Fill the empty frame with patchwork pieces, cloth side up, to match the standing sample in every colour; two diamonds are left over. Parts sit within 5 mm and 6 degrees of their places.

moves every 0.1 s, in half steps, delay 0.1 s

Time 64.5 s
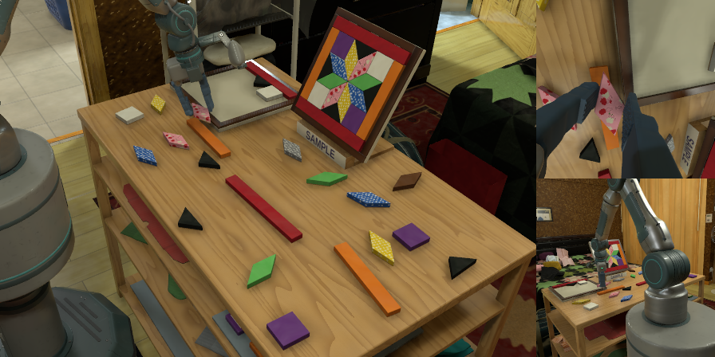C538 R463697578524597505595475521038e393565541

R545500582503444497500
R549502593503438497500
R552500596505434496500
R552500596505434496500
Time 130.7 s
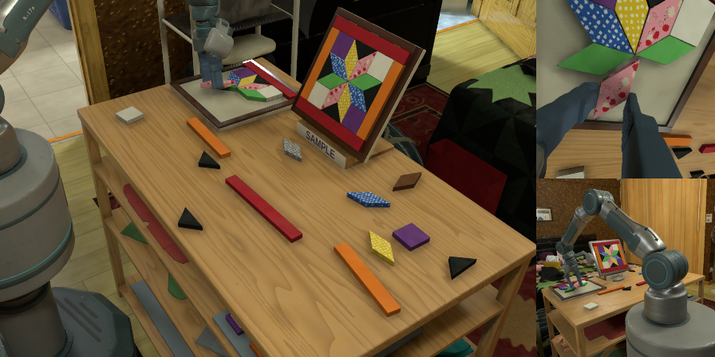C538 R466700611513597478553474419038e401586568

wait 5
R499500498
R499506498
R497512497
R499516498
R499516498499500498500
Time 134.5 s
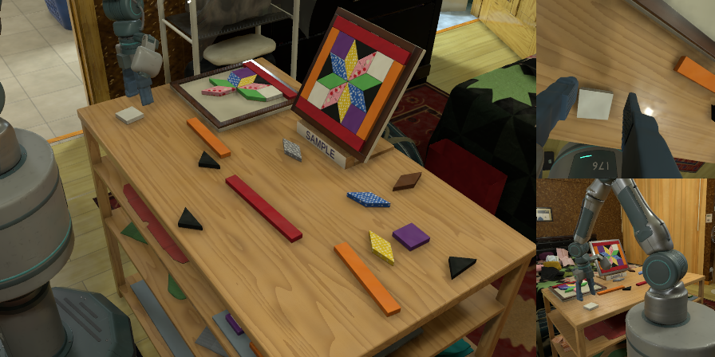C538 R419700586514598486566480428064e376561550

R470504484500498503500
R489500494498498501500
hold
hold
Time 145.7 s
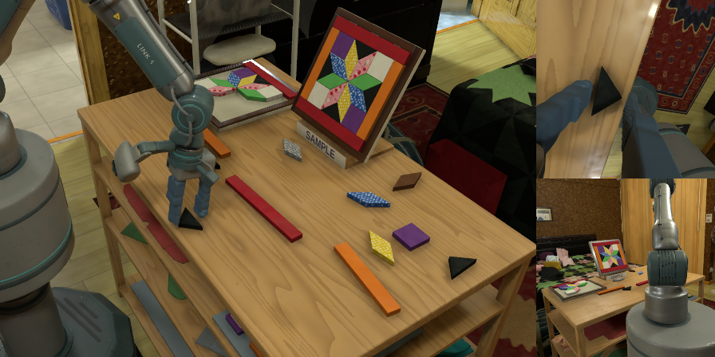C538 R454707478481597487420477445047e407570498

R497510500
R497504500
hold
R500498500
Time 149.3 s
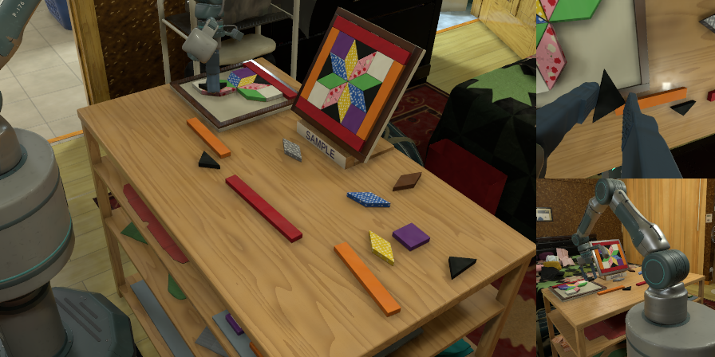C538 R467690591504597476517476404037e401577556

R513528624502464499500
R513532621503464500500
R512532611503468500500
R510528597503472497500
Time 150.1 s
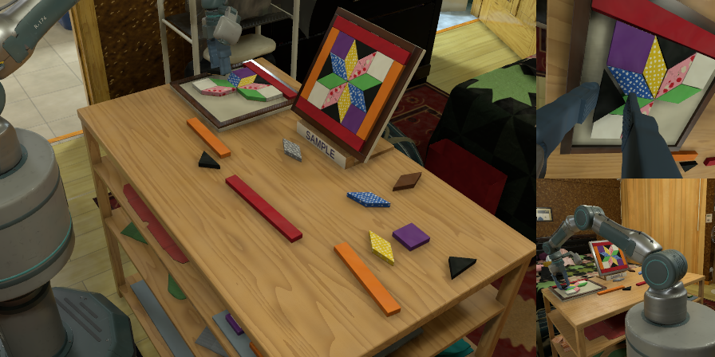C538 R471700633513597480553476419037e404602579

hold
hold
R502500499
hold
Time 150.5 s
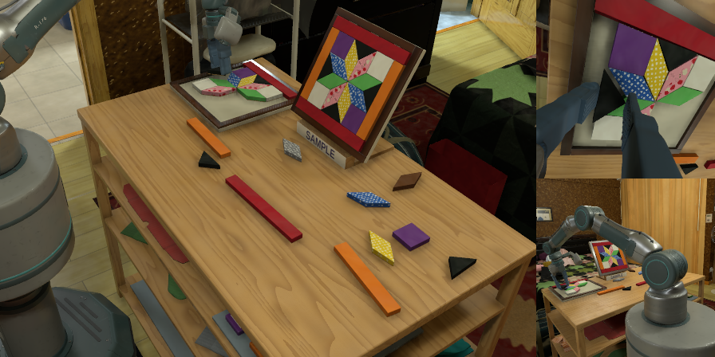C538 R471700633513597481554477419037e405602579

R500506497
R499510498
R499514498
R499514498500500497500
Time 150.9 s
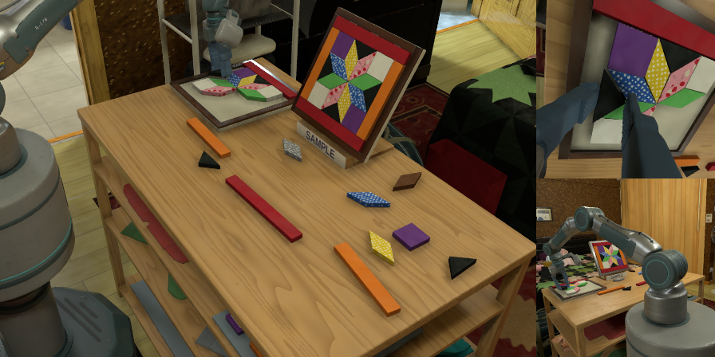C538 R471702633513597481554477419037e405603579

R499510496
R499506496
R500500494
R502500493
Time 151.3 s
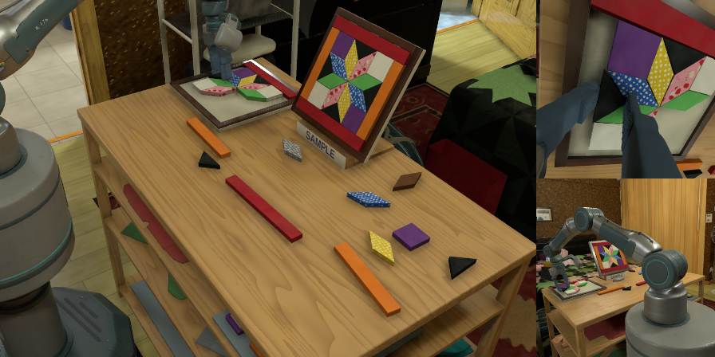C538 R472704633514597481554476419037e405603579

R502500493
hold
hold
R500500497500500500510
R500500497500500500505
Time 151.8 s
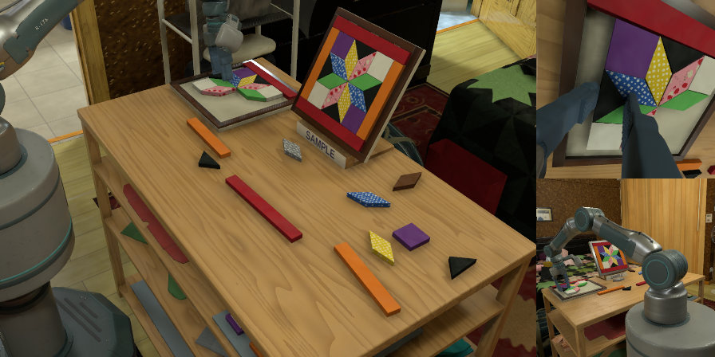C538 R472704632514597481554476419037e405603579

hold
hold
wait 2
R497494497
R497486497
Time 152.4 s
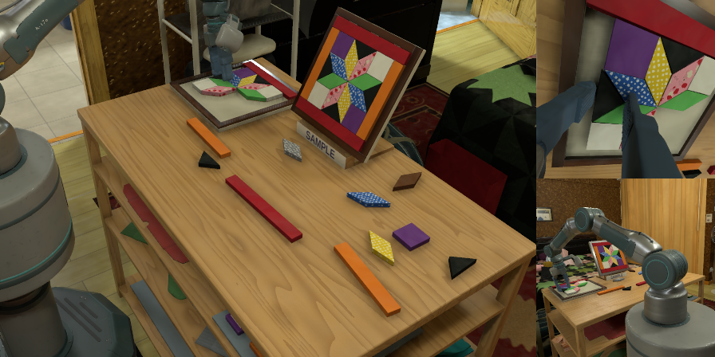C538 R472704632514597481554476419042e405603579

R498470494500502500500
R497456487500506500495
R495454464500520500500
R491458438498536501500
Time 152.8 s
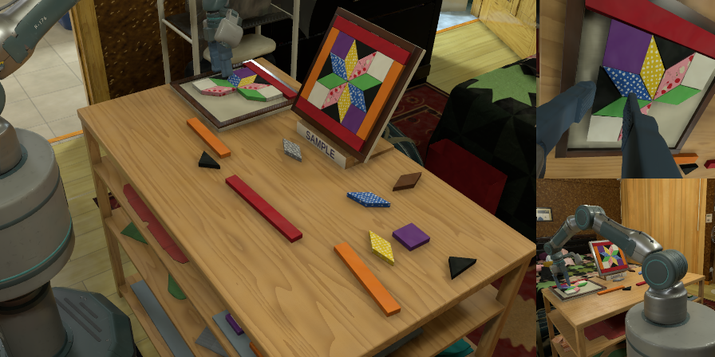C538 R472699631514597480552476418042e404600577

R490474413497550500500
R489488399497560500500
R486496390496564501500
R486496387496564501500
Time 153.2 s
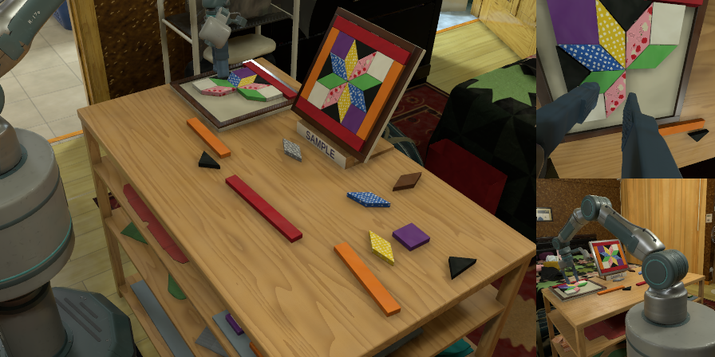C538 R470694614507597476522475406037e404590569

R485498388496564501500
R486500390497566503500
R488506389497566503500
R488512389497564503500
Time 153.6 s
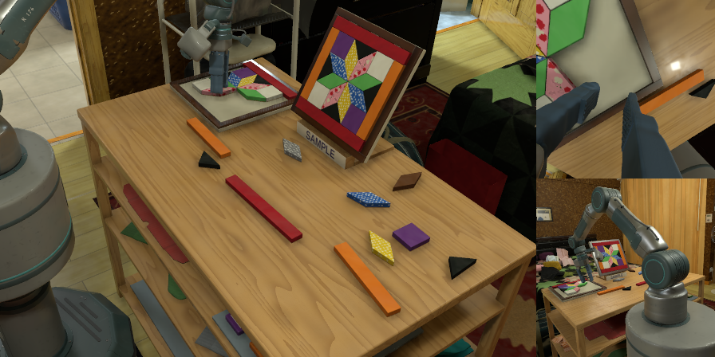C538 R467694591494597474476474406037e406583558

R486516390497564503500
R486518393497564503500
R488518401497558503500
R487516415497548503500
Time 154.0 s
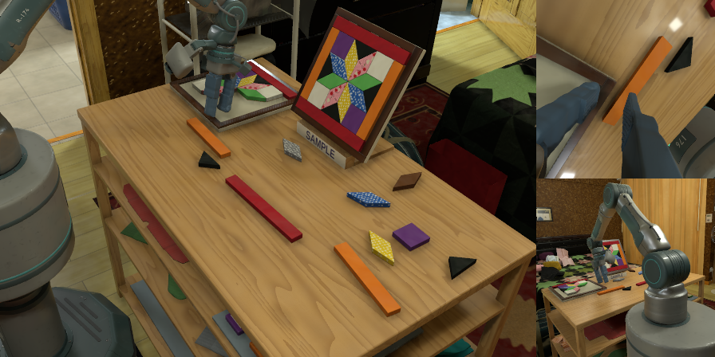C538 R465698568481596479436472428037e410579545

R491510444498532501500
R495502470498516501500
R496498490498506501500
R497498497
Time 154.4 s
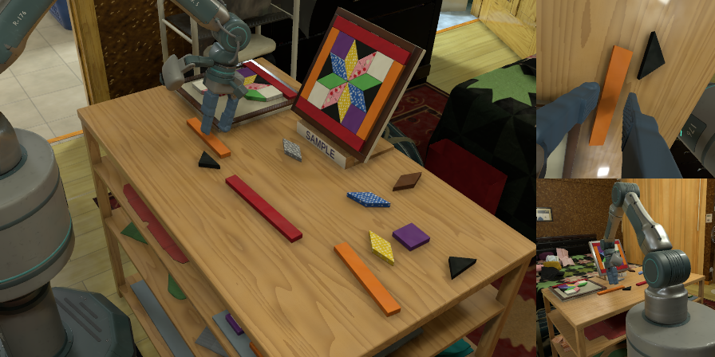C538 R464701555475596484420471447037e412578538

R497498500
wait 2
R497500500
R497502500
R499508498
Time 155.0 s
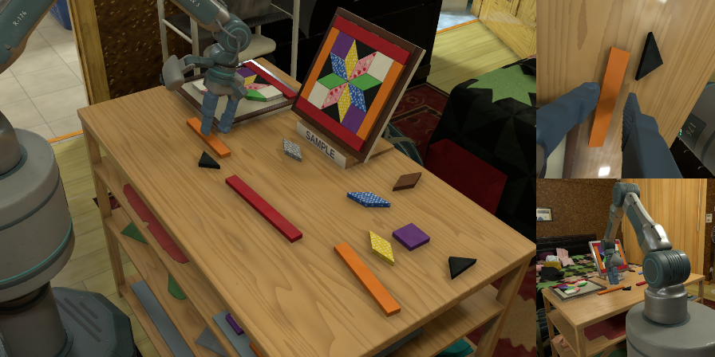C538 R464701554475595484420470448037e412578538

R499514498
R499522498
R497526500
R497524500
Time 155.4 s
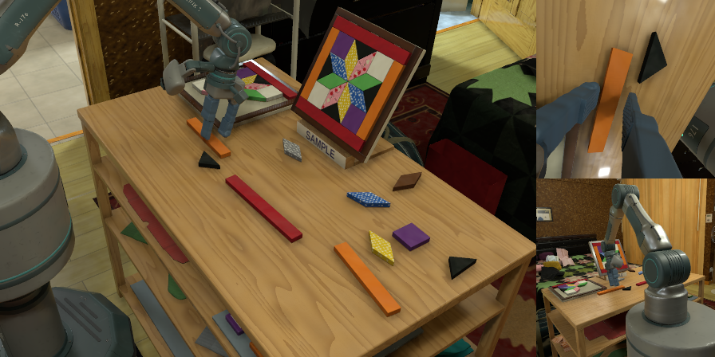C538 R464704554475595484420470448037e414579538

R497518500
R497512500
hold
hold
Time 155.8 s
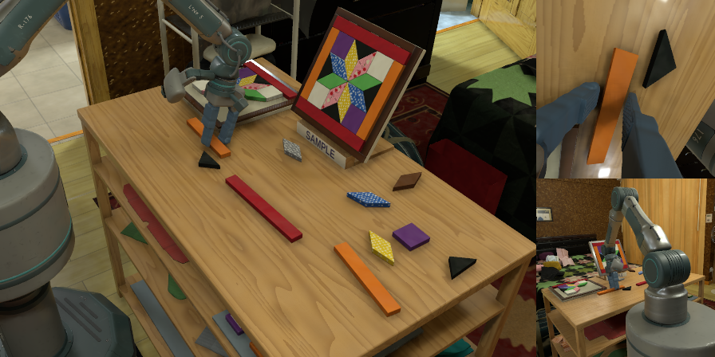C538 R464709554475595484420470448037e416582539

R498500501
R498500501500500500487
hold
hold
hold
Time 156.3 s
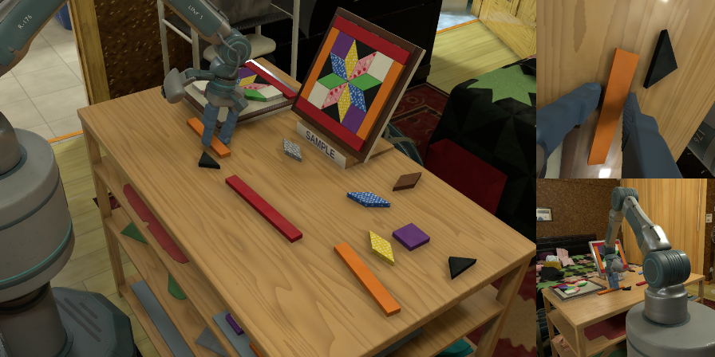C538 R464709554475595484420470448030e416582539

hold
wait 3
R497492500
R498484501
R498464504502498499500
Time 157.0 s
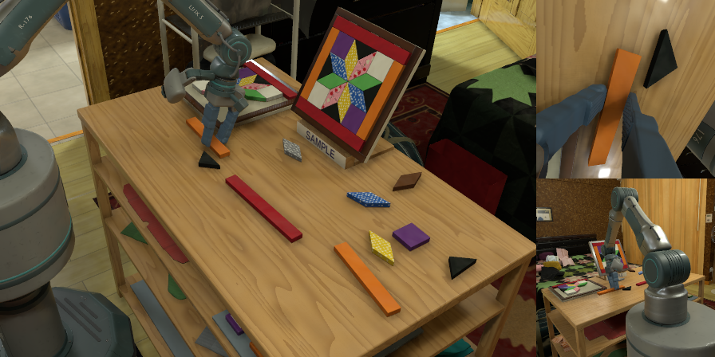C538 R464708554475595484420470448028e416582539

R499444514500492500500
R501430544500478500500
R503432577500462500500
R506450604500448500500
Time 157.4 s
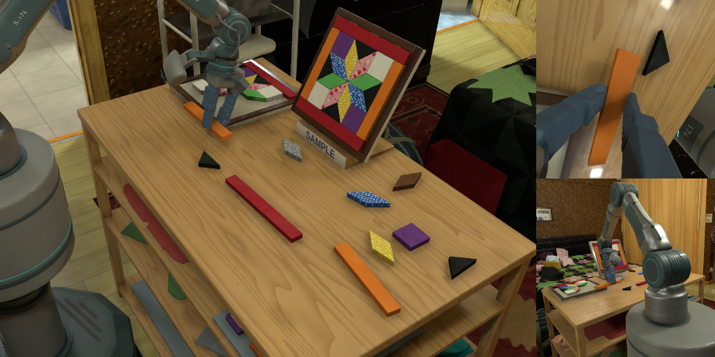C538 R464697561477596482426471439028e411578540

R506468617500440500500
R507486624500438500500
R508494625502438499500
R508498625502436499500
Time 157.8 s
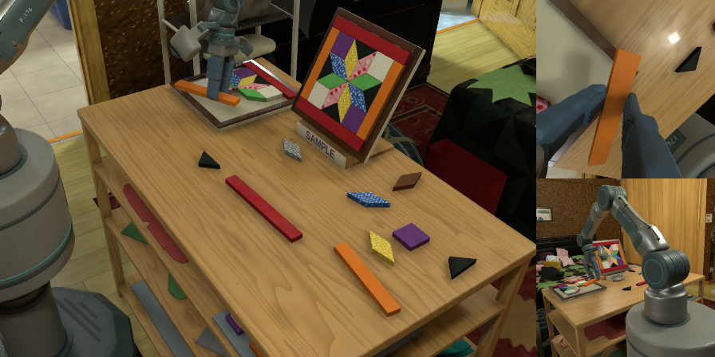C538 R466692586487595473459470414028e408581553

R508500625502436499500
R507506624502436499500
R507514624502436499500
R510520624502436499500
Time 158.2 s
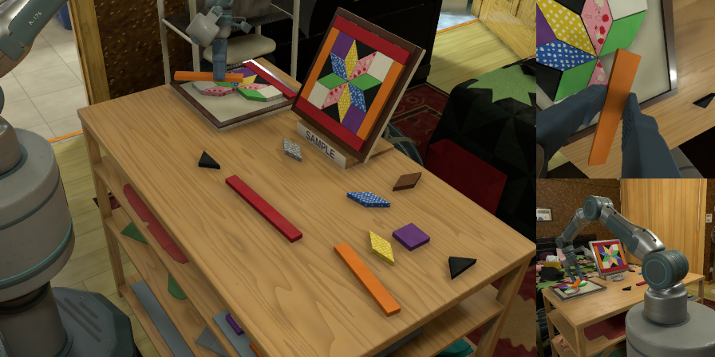C538 R469693612500595470503470405028e406592569

R509524622503438497500
R508524613503442497500
R508522597503450497500
R507514566502466499500
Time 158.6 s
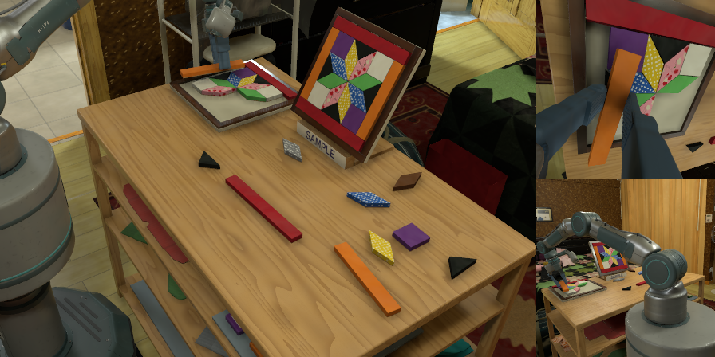C538 R470698638513595473544469415028e404608583

R503506534502482499500
R502500511503492500500
hold
hold
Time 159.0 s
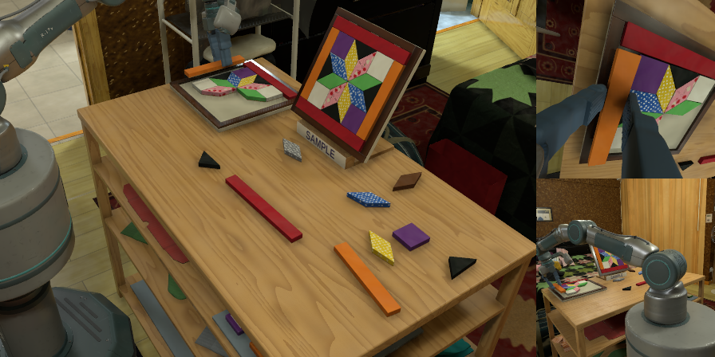C538 R471699645517595475554470422028e404616587

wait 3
R499498496
hold
R499496496
hold
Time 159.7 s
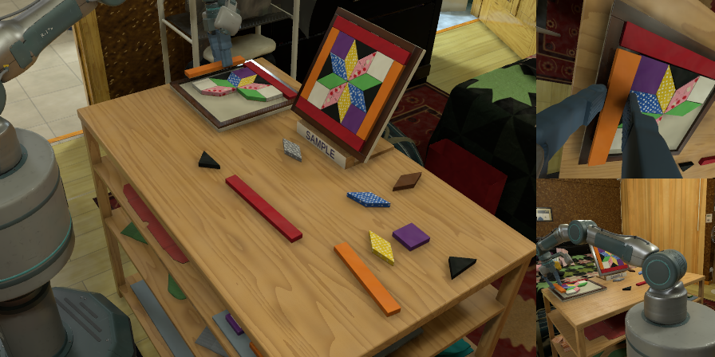C538 R471700645517595475554470421028e404616587

hold
R497498497
hold
R497500497
R500504497
R500510497
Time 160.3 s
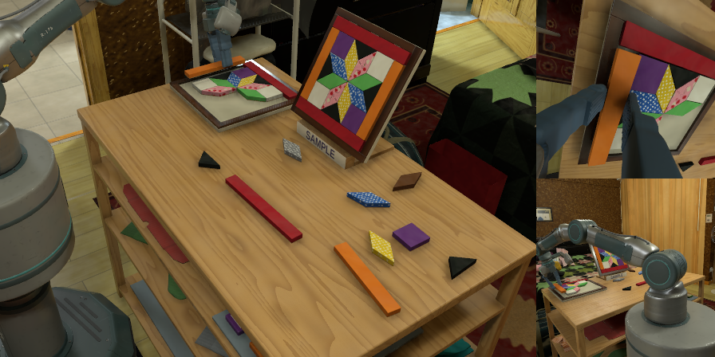C538 R471700645517595475554470421028e404616587

R499512496
R497514497
R500512497
R505508496
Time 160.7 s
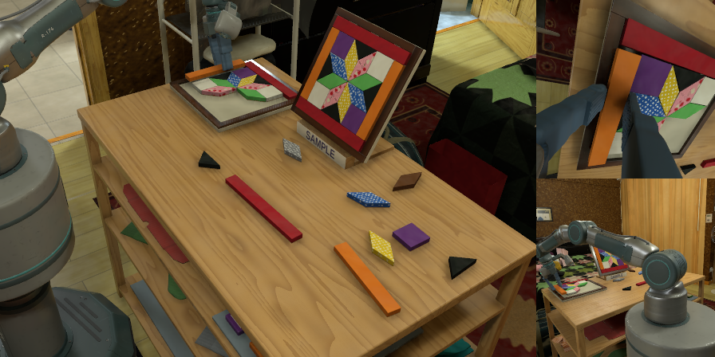C538 R471703644517595475554470421028e404617587

R506502492
R506498492
hold
R502498496
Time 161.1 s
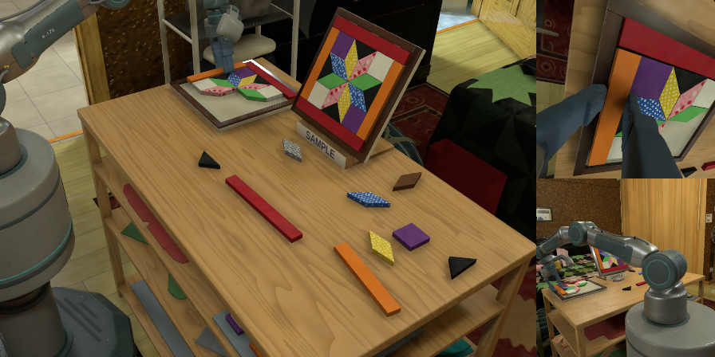C538 R473704644517595475554470421028e405618587

hold
hold
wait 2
R497498497500500500510
R497498497500500500505
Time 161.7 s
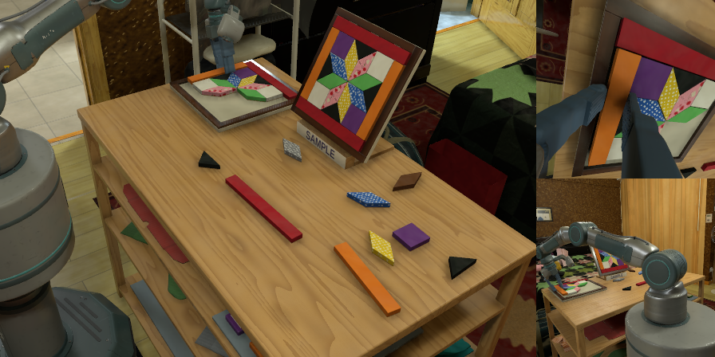C538 R473704644517595475554470421028e405618587

hold
R497502500
hold
hold
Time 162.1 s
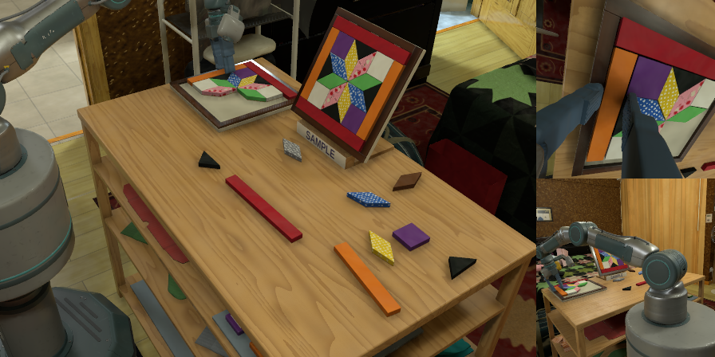C538 R473704643517595475554470421032e405618587

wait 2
R497494497
R497484497
R495466491500502500500
R490454482500504500514
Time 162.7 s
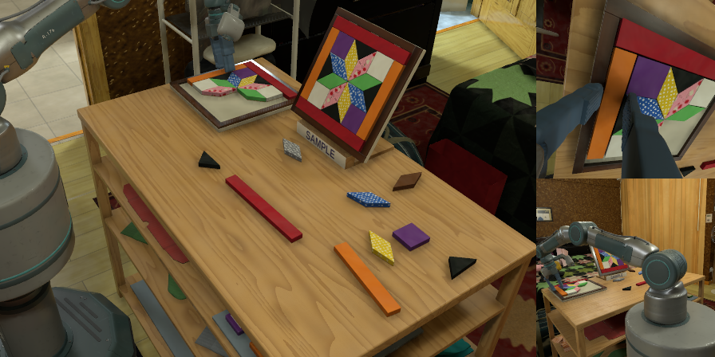C538 R473702643516595475554470421033e405617587

R476456454500508500500
R461466425500514500500
R449478401500520500500
R442490391501522502500
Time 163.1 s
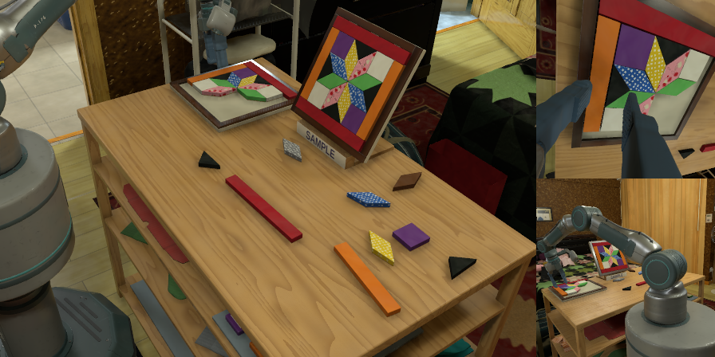C538 R467695632515596474548470417047e402602581

R440500385501522502500
R440502382501522502500
R439504384498522501500
R440506385498522501500
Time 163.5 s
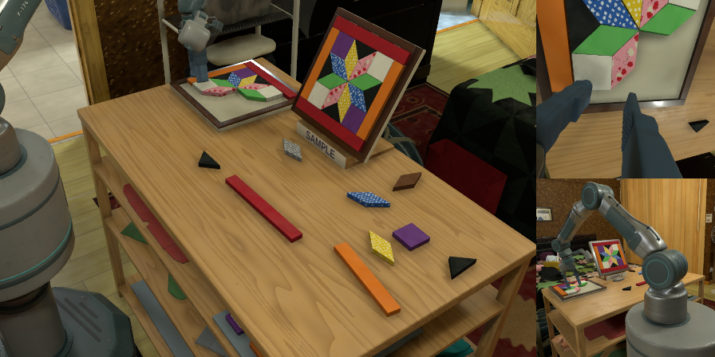C538 R455695608511596474534472410047e396582568

R444508393498522501500
R450506406500520503500
R466504437498512501500
R483500465498506501500
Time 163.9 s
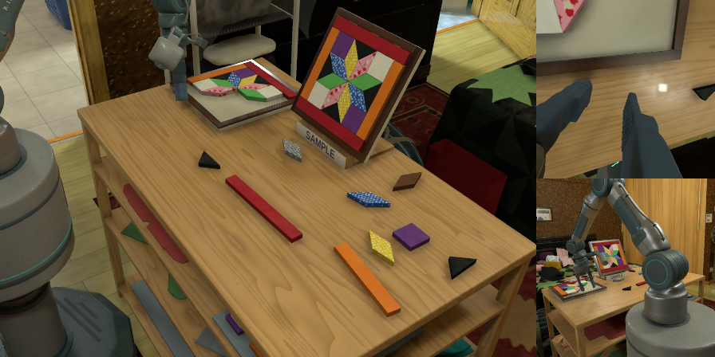C538 R444697587506596473521473406047e391570556

R492500488
R496498495
hold
hold
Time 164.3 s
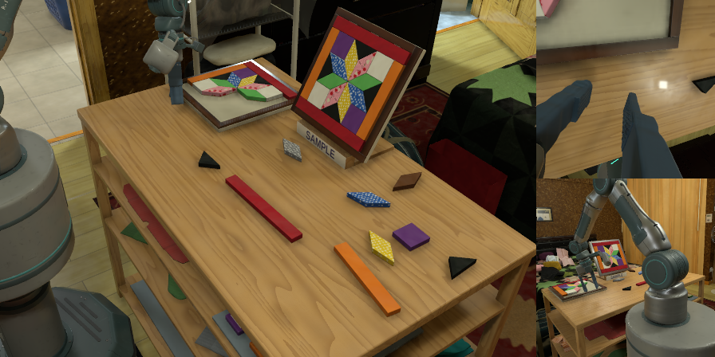C538 R442697584505596473519472406047e390569554

hold
hold
R500498500
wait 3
B499498500
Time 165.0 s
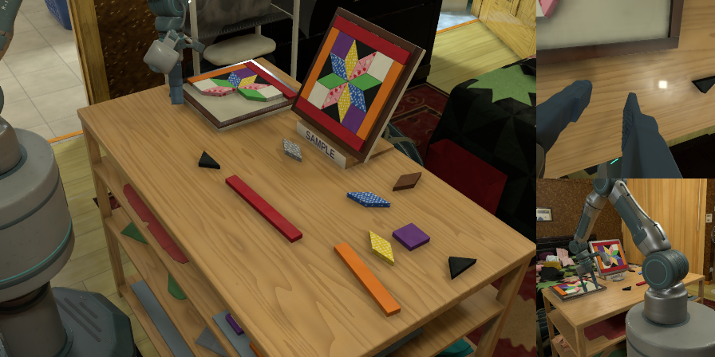C538 R442697584505596473519472406047e390569554

B497490500
B495478500
B492466500
R503498497 B489456501
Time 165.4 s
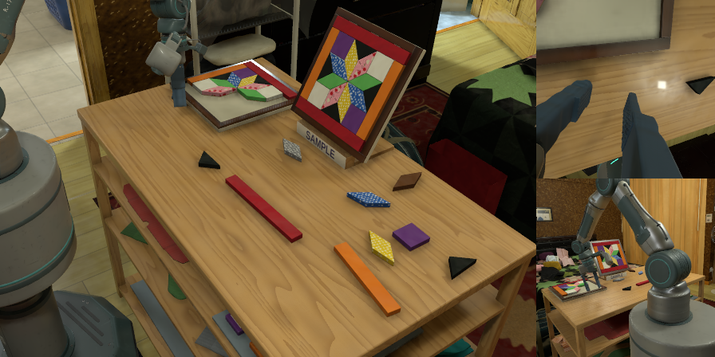C538 R446697579506596472519472406047e392569551

B487448501
B485441500
B484437500
B484435500
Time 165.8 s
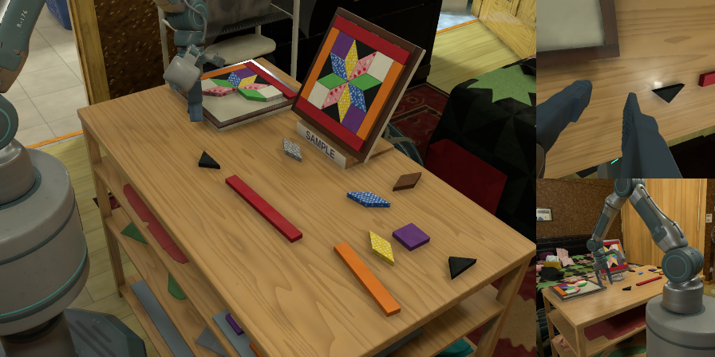C538 R459697560505596472519472406047e405569533

R499498498 B484435500
B484438501
B485443501
B487450500
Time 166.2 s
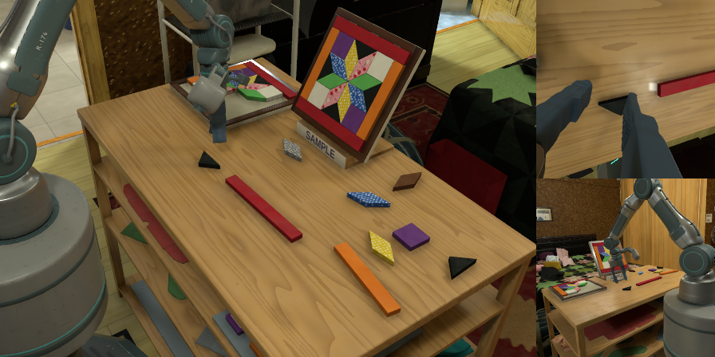C538 R476697535505596473520472406047e424569505

B490459500
B493469500
B495481500
B498492500
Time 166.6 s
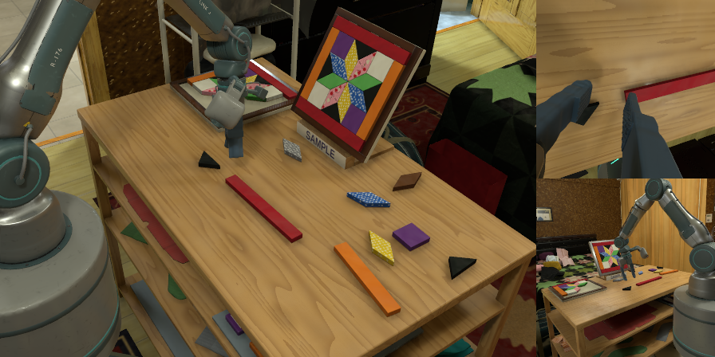C538 R484697524505596473520472406047e431569495

hold
hold
hold
hold
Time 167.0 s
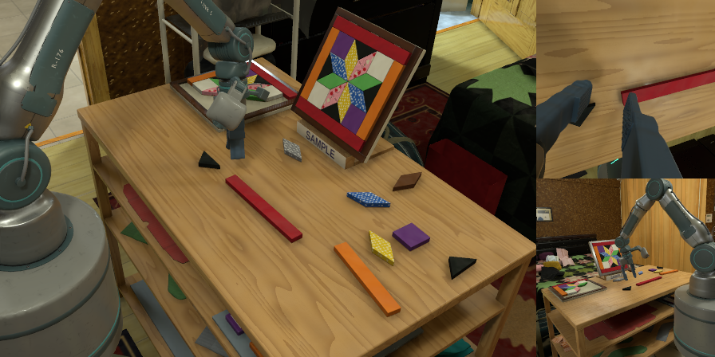C538 R485697524505596473520472406047e432569493

R497494500
R497490500
R502484499500502500500
R510480494503506500500
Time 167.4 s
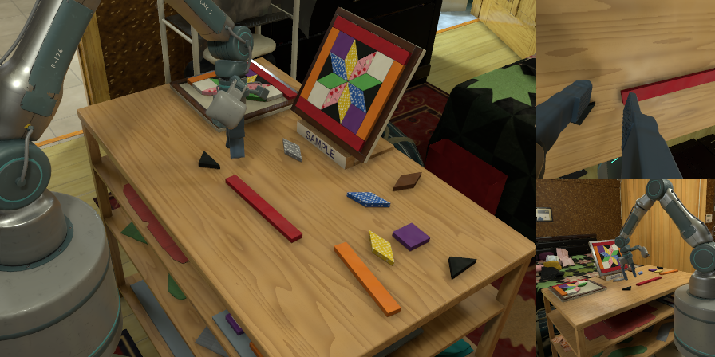C538 R484696524505596473520472406047e432569493

R531482487506520500500
R554488477510534502500
R579496469514548501500
R595498463516558500500
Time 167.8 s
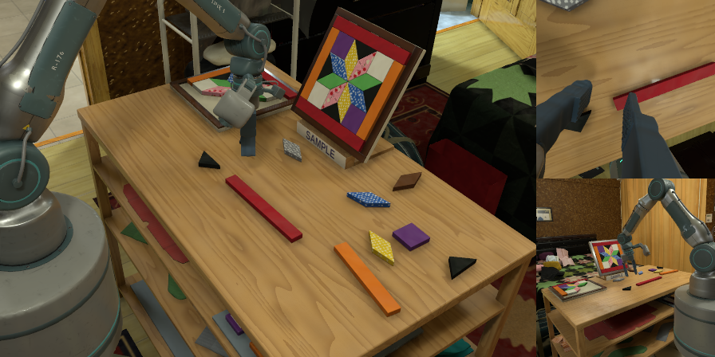C538 R496694519499598479497479402047e438570488

R603498460513564497500
R603498460510564496500
R603498460507562496500
R602500459505556496500
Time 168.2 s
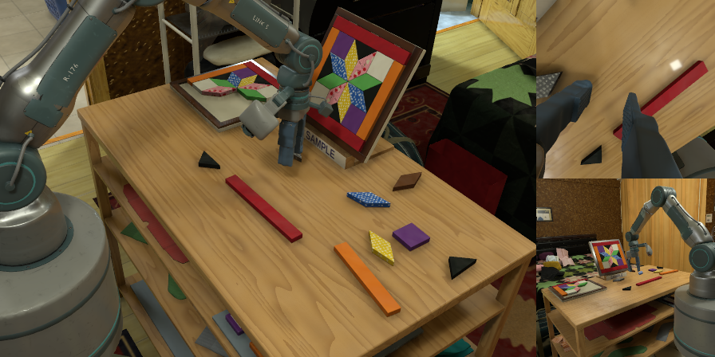C538 R515694512493599488458486410047e448575484

R601506460500542497500
R600512463497528500500
R602518462494514502500
R601522460491504505500
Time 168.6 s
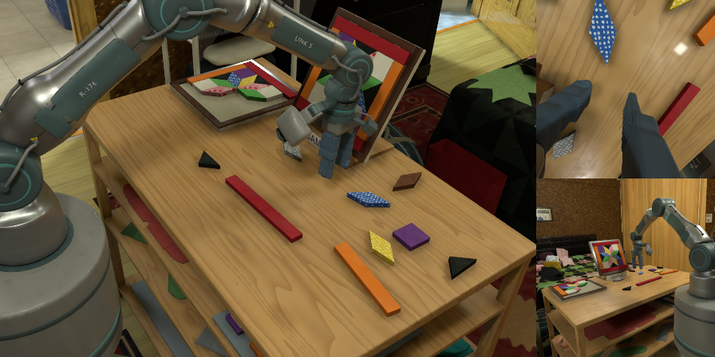C538 R537696504490599490434486426047e462587480

R592520465491500505500
R576516471491498505500
R548510479494498502500
R523504490
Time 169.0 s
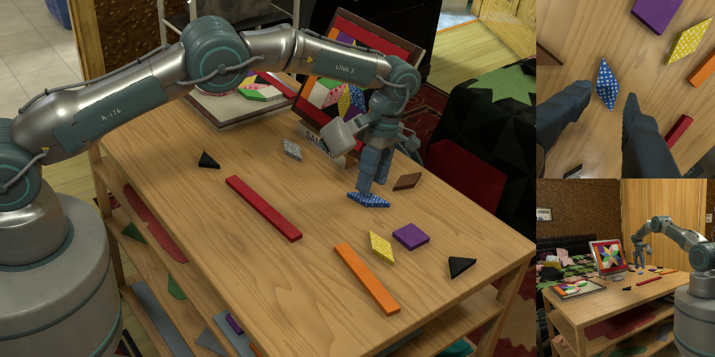C538 R556700497484598484434478428047e477610479

R506498498499498498500
hold
R497498500
hold
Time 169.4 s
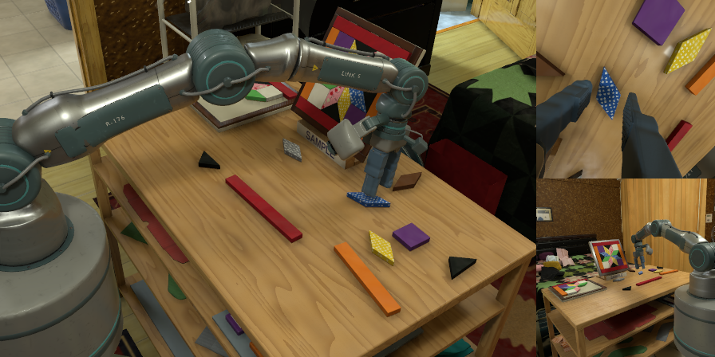C538 R558701496485597483435477428047e479616479

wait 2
R497498500500502500500
R497502497
R496508495500502500500
R496514495500502500500
